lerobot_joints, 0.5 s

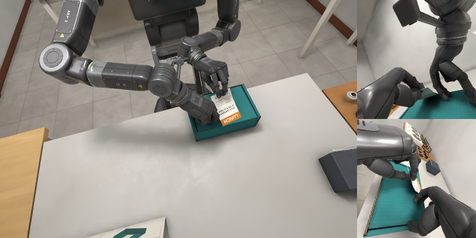R joints 71 28 -87 97 67 -49 7, 454 19 894, 1 0 -100, 44 90 0, 47, tips 15 15 124, 24 77 125, 6 77 125, -10 40 66, -22 39 59. L joints 1 9 -50 119 103 77 -103, 409 94 945, 76 21 -62, -53 -36 -77, 0, tips 15 -41 123, 25 -48 124, 6 -52 125, -10 -43 56, -22 -42 51. Torso joints 335. Base. Camera 763 -57 1467, -49 -1 -87, 20 97 -12
{"right_j1.pos": 70.8, "right_j2.pos": 27.5, "right_j3.pos": -86.6, "right_j4.pos": 96.8, "right_j5.pos": 66.8, "right_j6.pos": -49.3, "right_j7.pos": 7.5, "right_grip.pos": 49, "right_thumb_x.pos": 14.9, "right_thumb_y.pos": 14.9, "right_thumb_z.pos": 123.8, "right_index_x.pos": 24.2, "right_index_y.pos": 77.5, "right_index_z.pos": 125.2, "right_middle_x.pos": 6.1, "right_middle_y.pos": 77.2, "right_middle_z.pos": 124.8, "right_ring_x.pos": -10.1, "right_ring_y.pos": 40.4, "right_ring_z.pos": 66.4, "right_little_x.pos": -21.7, "right_little_y.pos": 38.9, "right_little_z.pos": 59.5, "left_j1.pos": 0.6, "left_j2.pos": 8.8, "left_j3.pos": -50.4, "left_j4.pos": 118.7, "left_j5.pos": 102.9, "left_j6.pos": 77.3, "left_j7.pos": -103.3, "left_grip.pos": 0, "left_thumb_x.pos": 14.7, "left_thumb_y.pos": -40.8, "left_thumb_z.pos": 123.5, "left_index_x.pos": 25.2, "left_index_y.pos": -48.1, "left_index_z.pos": 124.3, "left_middle_x.pos": 5.8, "left_middle_y.pos": -52.2, "left_middle_z.pos": 125.3, "left_ring_x.pos": -10.3, "left_ring_y.pos": -43.0, "left_ring_z.pos": 56.2, "left_little_x.pos": -22.0, "left_little_y.pos": -41.7, "left_little_z.pos": 51.2, "t1.pos": 335.5, "forward.pos": 0.0, "left.pos": 0.0, "turn_left.pos": 0.0}

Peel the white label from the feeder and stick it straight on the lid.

{"right_j1.pos": 70.5, "right_j2.pos": 27.5, "right_j3.pos": -86.8, "right_j4.pos": 96.4, "right_j5.pos": 66.9, "right_j6.pos": -48.9, "right_j7.pos": 7.1, "right_grip.pos": 45, "right_thumb_x.pos": 15.9, "right_thumb_y.pos": 18.9, "right_thumb_z.pos": 124.8, "right_index_x.pos": 24.2, "right_index_y.pos": 77.4, "right_index_z.pos": 125.2, "right_middle_x.pos": 6.1, "right_middle_y.pos": 77.2, "right_middle_z.pos": 125.8, "right_ring_x.pos": -10.2, "right_ring_y.pos": 40.4, "right_ring_z.pos": 66.5, "right_little_x.pos": -21.4, "right_little_y.pos": 39.0, "right_little_z.pos": 59.6, "left_j1.pos": 0.7, "left_j2.pos": 8.6, "left_j3.pos": -50.3, "left_j4.pos": 119.2, "left_j5.pos": 103.1, "left_j6.pos": 77.5, "left_j7.pos": -104.1, "left_grip.pos": 0, "left_thumb_x.pos": 21.3, "left_thumb_y.pos": -68.0, "left_thumb_z.pos": 109.7, "left_index_x.pos": 18.2, "left_index_y.pos": -33.1, "left_index_z.pos": 116.4, "left_middle_x.pos": 4.8, "left_middle_y.pos": -39.3, "left_middle_z.pos": 118.3, "left_ring_x.pos": -10.4, "left_ring_y.pos": -43.2, "left_ring_z.pos": 55.8, "left_little_x.pos": -21.4, "left_little_y.pos": -41.7, "left_little_z.pos": 52.0, "t1.pos": 335.3, "forward.pos": -0.1, "left.pos": 0.0, "turn_left.pos": 0.0}
